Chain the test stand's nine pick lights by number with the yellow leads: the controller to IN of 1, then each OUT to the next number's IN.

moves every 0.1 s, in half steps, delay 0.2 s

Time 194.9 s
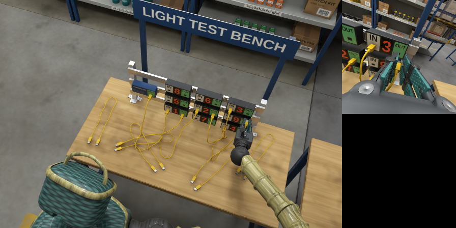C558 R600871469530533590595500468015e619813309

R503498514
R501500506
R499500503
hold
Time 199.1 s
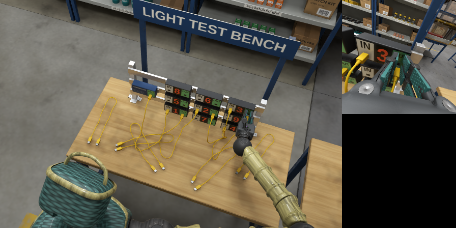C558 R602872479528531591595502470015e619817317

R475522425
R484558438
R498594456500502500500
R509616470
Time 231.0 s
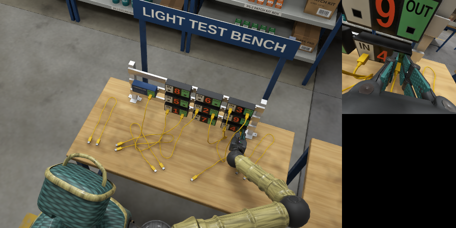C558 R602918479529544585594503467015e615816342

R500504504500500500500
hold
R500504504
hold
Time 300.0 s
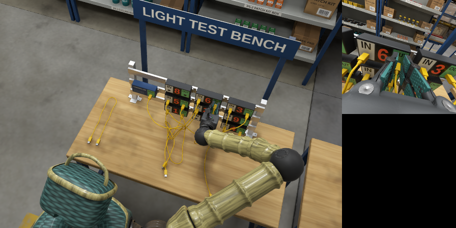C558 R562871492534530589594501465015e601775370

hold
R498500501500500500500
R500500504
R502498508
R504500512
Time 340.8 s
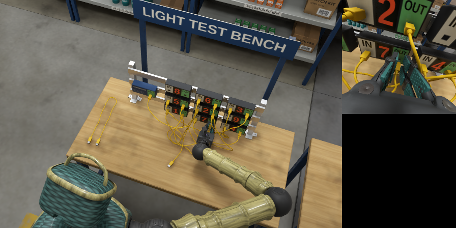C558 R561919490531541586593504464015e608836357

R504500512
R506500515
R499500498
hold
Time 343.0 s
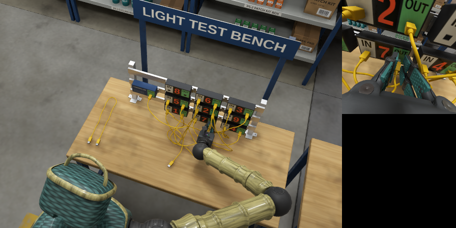C558 R561919490531542585593504464015e608836358

hold
R505502504
R503504505
R501502506
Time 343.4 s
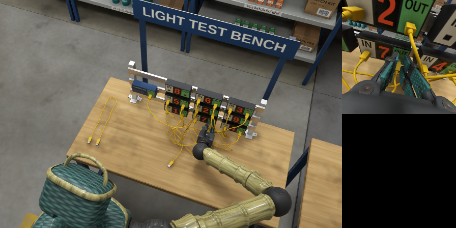C558 R561919490530541586594504465015e608836358

R501502506500500500500
R501504506
R501502506
R499500507
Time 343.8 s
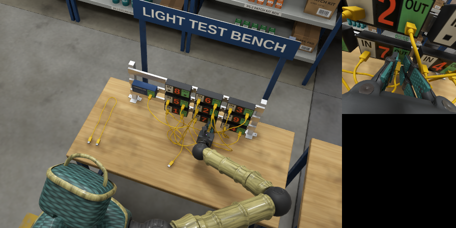C558 R561919490531541586593504465015e608836358

hold
R501498506
hold
R503496505
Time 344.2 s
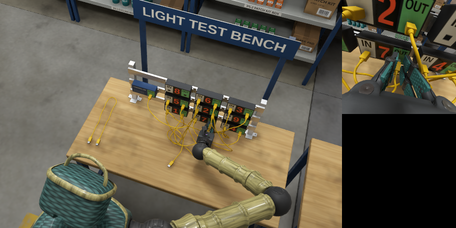C558 R561919490531542585593504464015e608836358

hold
R505498504
R505498504
R506500503
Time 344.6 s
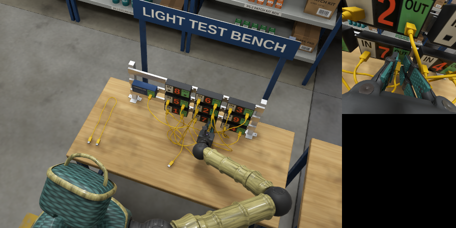C558 R561919490530542586594504465015e608836358

R508500503
R508502503
R509504504
R509506504
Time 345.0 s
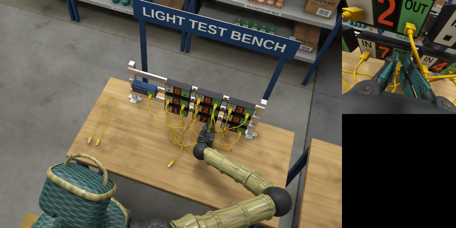C558 R561919490529542586594504466015e608836357

R507508505
R509510504
R506510503
R505508504
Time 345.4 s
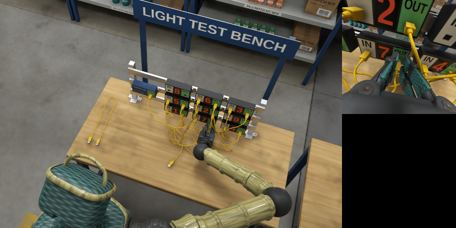C558 R561919490530541586594504466015e608836357

R503506505
R503504505
R501502506
R499500507
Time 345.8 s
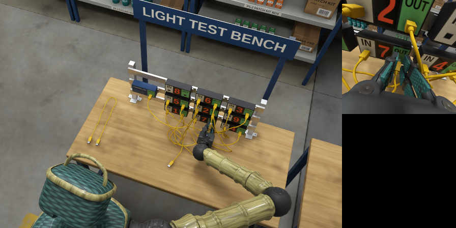C558 R561920490530541586594504465015e608837358

R497500508
R497498506
R495494507
R498498505
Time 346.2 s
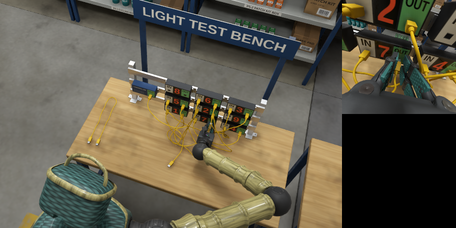C558 R561920490531542585593504464015e608837358

hold
R500500504501500497500
R501500506
R501500506501498497500
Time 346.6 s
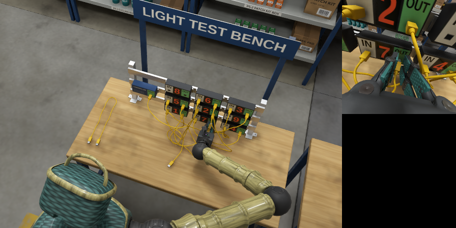C558 R561919491531541586593504464015e608836359

R502500508
R502500508501500497500
R502500508
R503502510
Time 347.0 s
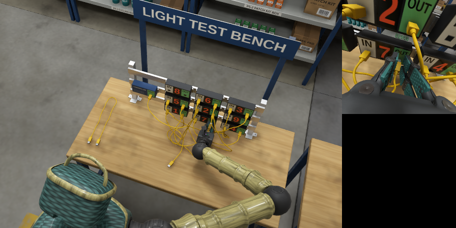C558 R561919491531542585594502465015e608836359

R504502512500500500500
R504502512
R505502513500500500500
R504502516500500500500
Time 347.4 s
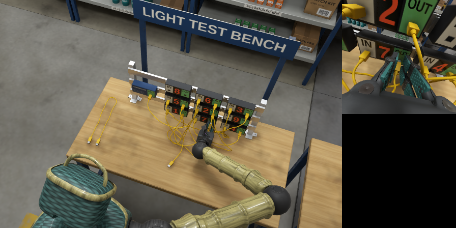C558 R561919491531543585594502465015e608836359

R504504516500500500500
R505502518500500500500
R506502520498500501500
R507502521
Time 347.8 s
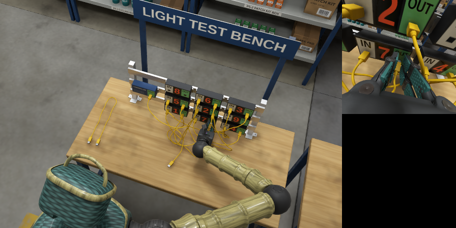C558 R561919492531544584594501465015e608835360

R507502523500500500500
R508502525500500500500
R508502525500500500500
R509502527500500500500
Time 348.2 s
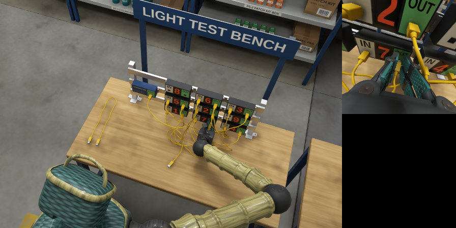C558 R561919492530548582594501465015e608834360

R509502527498500501500
R510502528497502499500
R509504527497502499500
R508504525
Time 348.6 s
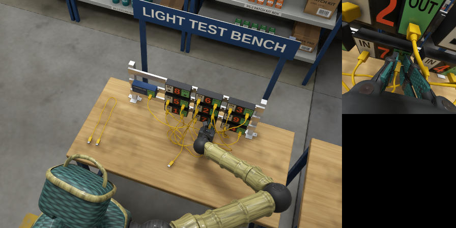C558 R561919493530553580593501464016e607832362

R511504526502500499500
R511502526
R512502528
R513502529502500499500
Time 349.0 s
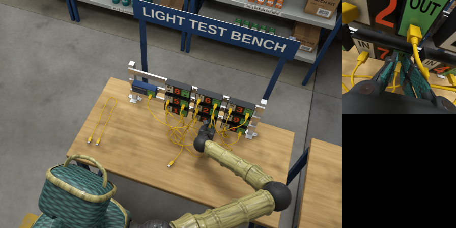C558 R562919493530554579594500465015e607832362

R511502526
R508502520
R506502515
R504502512
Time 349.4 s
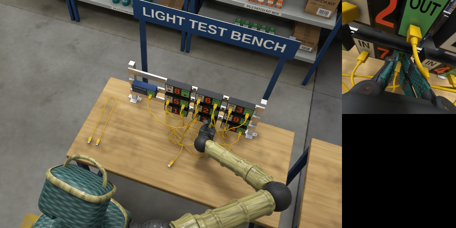C558 R562919493529554579594500466015e608831362

R503502510
R503502510
R502502508
hold
R501502506
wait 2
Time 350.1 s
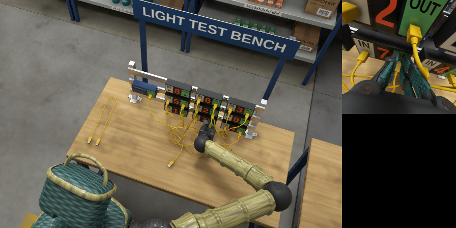C558 R562919493529554579594500465015e608831361

R503502505
hold
R503500505502500499500
R502500508
hold
R503500510502498499500
R504500512
R505500513502500499500
hold
R504500516
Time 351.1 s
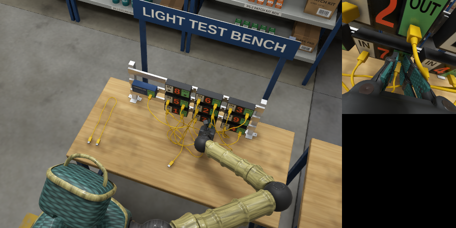C558 R562919493529554579594500466015e608831361

R505500518
R506500520
hold
R507500521
R507502523
R508502525
R499502503500500500500
hold
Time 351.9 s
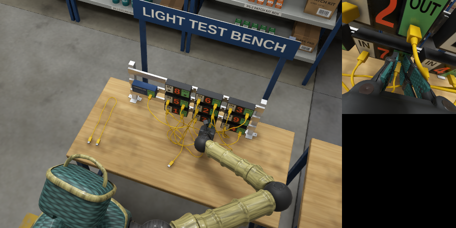C558 R562919493529554579594500466015e608831362

hold
R498502505
hold
R498500501
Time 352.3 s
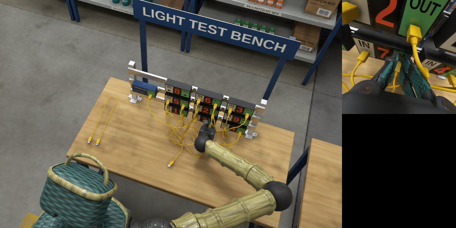C558 R562919493529554579594500466015e608831361

hold
hold
hold
R498500501500500500510
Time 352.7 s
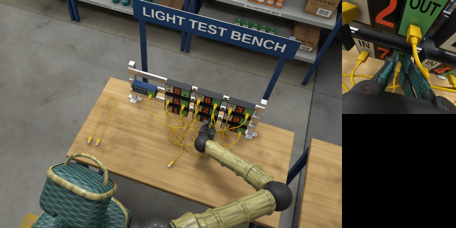C558 R562919493528554579594500466015e608831361

R498502501500500500507
R501502502
hold
hold
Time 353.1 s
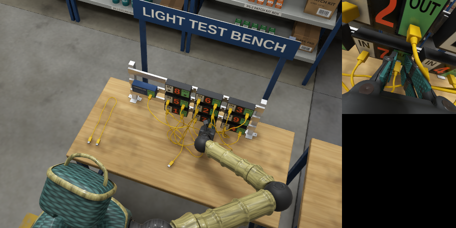C558 R562919493528554579594500466022e608831361

R499502503
hold
R500502500505502497500
R498502496515502494500
R497502495522502491500
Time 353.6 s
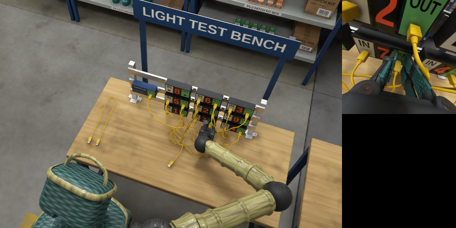C558 R562919493529554579594500466022e608832361

R495502491524502490500
R494500492525502492500
R494500492527500491500
R495500491524500490500
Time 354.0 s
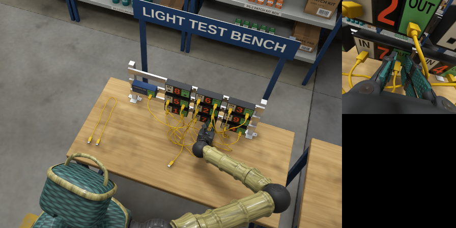C558 R561920492533538586593500464022e607837360

R495500491520502492500
R497500495517502494500
R498500496512500496500
hold
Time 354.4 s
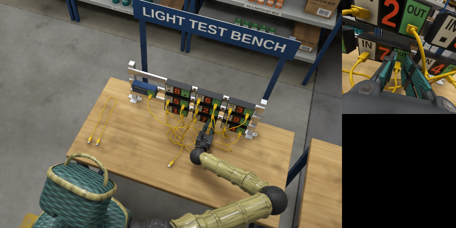C558 R560920490535521591593500464022e606842361

hold
hold
hold
hold
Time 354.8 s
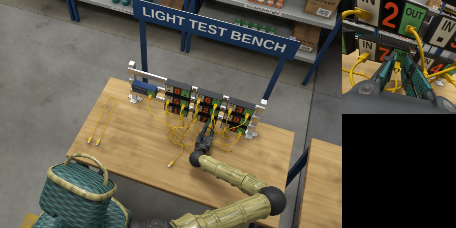C558 R560920490536518592593500464022e605843360

R497500499
hold
hold
R498500501500502500478
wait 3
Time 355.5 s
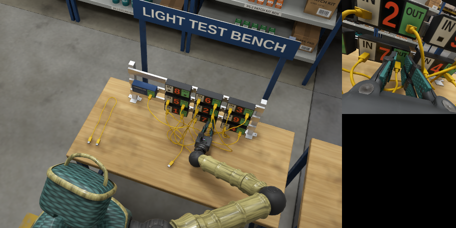C558 R560920490536518591593500463022e605843361

hold
hold
hold
hold
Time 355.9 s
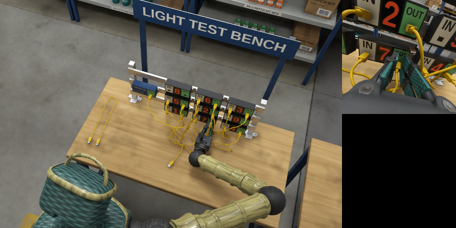C558 R560920490536518591593500463015e605843361

R498498501
R500498504
R502498508
R504498512
R504500516
R505500518
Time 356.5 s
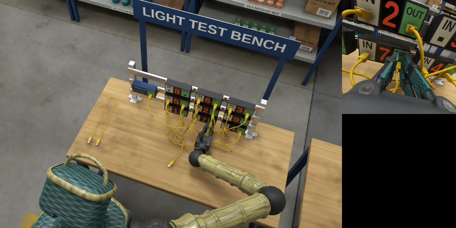C558 R560920491536519591593500463015e605843361

R506500520502498499500
R508498520
R506500524
R507500526
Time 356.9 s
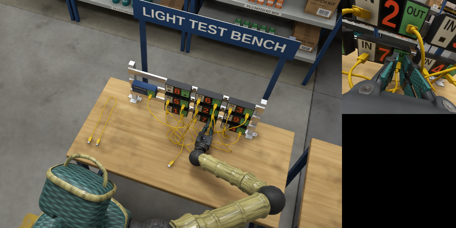C558 R561920492536519591593500464015e605843362

R508500529
R507500526
R503500519
R503500514
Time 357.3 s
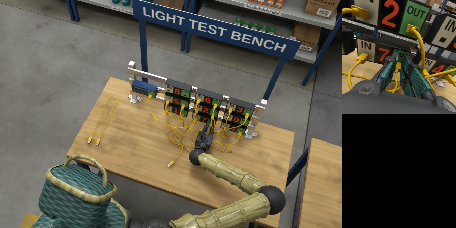C558 R561920492536520591593500463015e605843362

R500500509
R498500505
R498498501
hold
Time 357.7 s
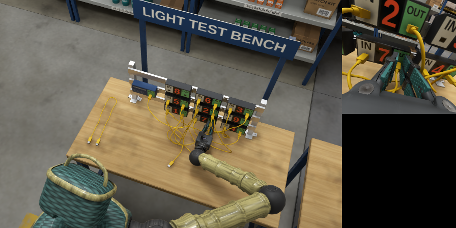C558 R561920492536519591593500463015e605843362

hold
R496498502502500499521
hold
hold
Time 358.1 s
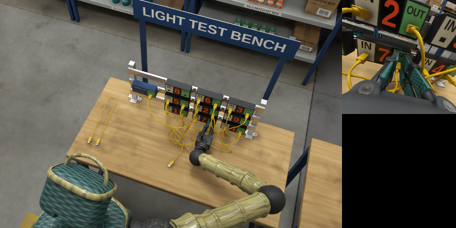C558 R561920492536518591593500463015e605843362

hold
R499500498
R499500498
R495498487e504504487
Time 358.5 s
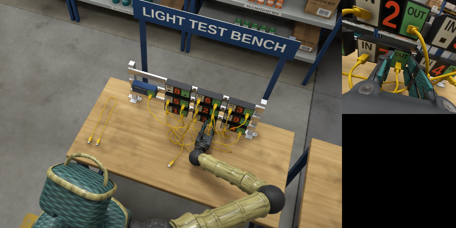C558 R561920492536518592593500463036e605843362

R488494468
R480492447
R472494429
R468492413
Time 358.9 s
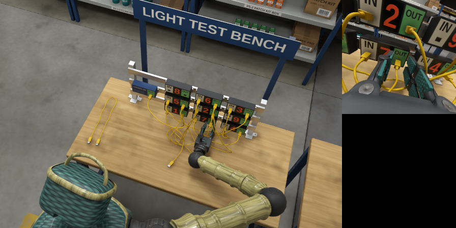C558 R559919487536518592593500463036e606843360

R462490400
R456490390498494501500
R449488389496484500500e525482431
R451486415489468501500e528464423
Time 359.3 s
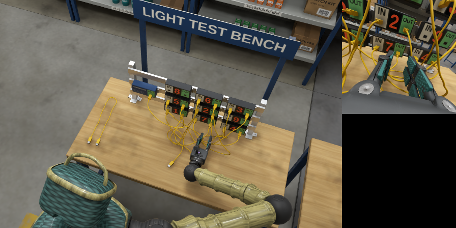C558 R550917464534519592594500465036e610841348

R457486457482450500500e528444420
R462488488478440500500e525440422
R464492496474436498500
R466492495475434495500
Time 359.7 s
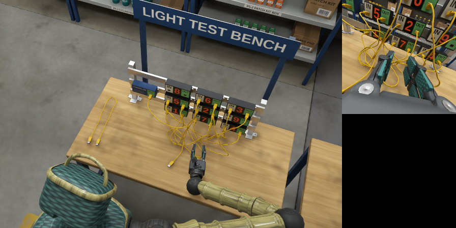C558 R541914452503530595600499497036e616831332

R472494494480444497500
R483498498487464497500
R488500499491476496500
R489500501491480496500
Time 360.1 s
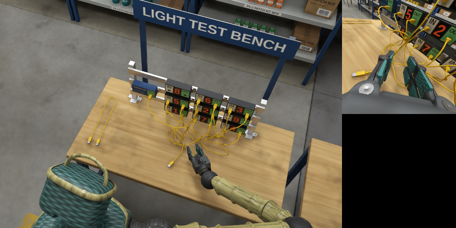C558 R535913450469543585594499535036e618823324

R491500500492482497500
R490498498494482497500
R488500499494482497500
R488500499494484497500
